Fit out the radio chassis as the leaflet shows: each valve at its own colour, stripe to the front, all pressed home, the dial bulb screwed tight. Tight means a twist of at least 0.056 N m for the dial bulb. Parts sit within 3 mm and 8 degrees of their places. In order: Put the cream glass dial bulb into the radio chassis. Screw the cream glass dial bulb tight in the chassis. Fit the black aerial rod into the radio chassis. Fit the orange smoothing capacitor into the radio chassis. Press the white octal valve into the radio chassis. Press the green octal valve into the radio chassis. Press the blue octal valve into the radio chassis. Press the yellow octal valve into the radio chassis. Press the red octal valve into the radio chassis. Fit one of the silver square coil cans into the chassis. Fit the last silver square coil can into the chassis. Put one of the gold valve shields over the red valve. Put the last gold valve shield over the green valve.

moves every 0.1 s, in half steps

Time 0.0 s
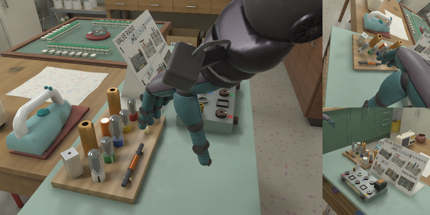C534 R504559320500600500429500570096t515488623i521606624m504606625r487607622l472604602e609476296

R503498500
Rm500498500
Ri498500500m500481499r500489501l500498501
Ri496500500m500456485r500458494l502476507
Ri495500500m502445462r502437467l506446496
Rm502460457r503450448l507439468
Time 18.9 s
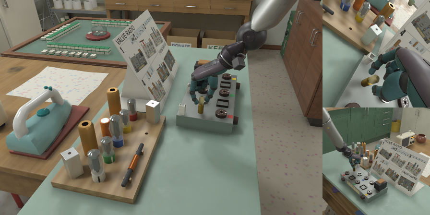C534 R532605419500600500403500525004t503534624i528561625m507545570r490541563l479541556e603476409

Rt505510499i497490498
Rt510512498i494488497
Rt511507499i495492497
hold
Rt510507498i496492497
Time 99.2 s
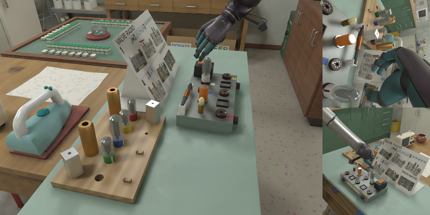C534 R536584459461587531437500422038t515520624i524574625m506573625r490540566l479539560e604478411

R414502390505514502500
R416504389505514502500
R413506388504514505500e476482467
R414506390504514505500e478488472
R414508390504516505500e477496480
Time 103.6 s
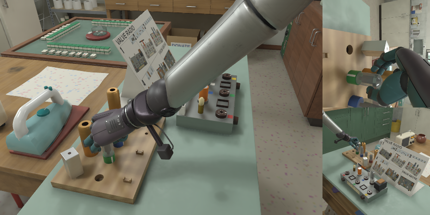C534 R464608372473578556410500457030t515525623i524571625m506571625r490540566l478539559e554498335

Rt500501501i500495500m500496501r500500501l500500501
Rt500503500i500496500
Rt500502501i500497501m500496501l500500501
Rt500498500i500496500m500495500
Ri500495500m500499499
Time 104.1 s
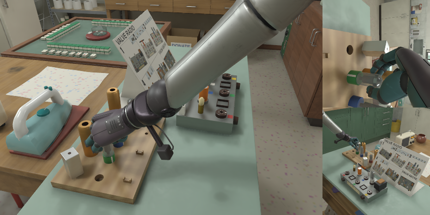C534 R464608372473578556410500457025t515526625i524566626m506566626r490540567l479539560e554498335

Rt500502499i500499499m500498499
Rt501516497i499496499m500495498r500500498l500500498
Rt502526492i499492497m500489496r500500497
Rt502523493r500500497l501500497
Rt502520494i499490497r500500497
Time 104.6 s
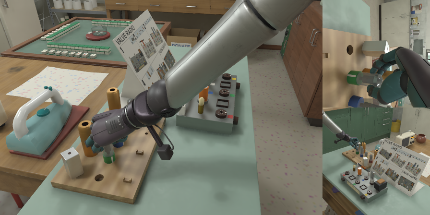C534 R464608372473578556410500457021t515529624i524565625m507565625r490540564l479539557e554498335

Rt502520494m499488495r500500497l501501497
Rt502521493i498489497r500500497
Rt502522493m499488495r500500497l500500498
Rr500500497l500500498
Rt502523492m500487495l500500498
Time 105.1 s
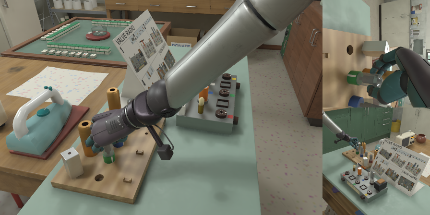C534 R464608372473578556410500457021t515528624i524565625m506565625r490540559l479540554e554498335

R501488502t503524492i498489497r500501498l500501498
R501468502i498488496r500501498l500501498
R516450510500496500500t503525491
R542440525500490500500t502526491m499486494r499501499l500501499
R572440542500486500500
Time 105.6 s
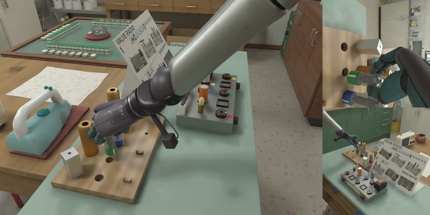C534 R467601374471578555411500454021t516528624i524565625m507565625r490541557l478541551e556492338

R596446555498486501500t502528490i498487496r500502499
R613450563498486501500t503529489m499485494
R621454567500484500500
R626456567500484500500
R627456569499482498500
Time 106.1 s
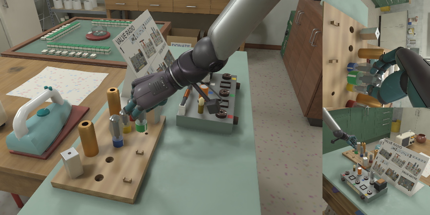C534 R489592387465578552416500445021t516529624i524565625m507565625r490543556l478542551e567475354

R627456569497484499500
R626458572497484499500
R626460572497486499500
R625462575499486498500
R626466576499484498500
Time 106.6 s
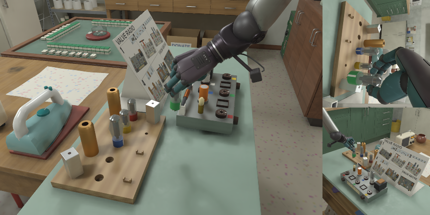C534 R514583401460578548423500436021t516529624i524565625m507565625r490543556l478542551e583464368

R625470581500484500500e560474545
R624478586497484499500
R621484590497482499500
R617492596499480498500
R612502600499478498500
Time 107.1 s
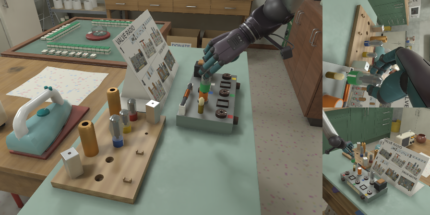C534 R537579418454578542432499427021t516529624i524565625m507565625r490543556l478542551e593460378

R605516608499478498500
R596532612499480498500
R585542613500484500500
R577548610500484500500t502528490m499485493
R563548590500486500500
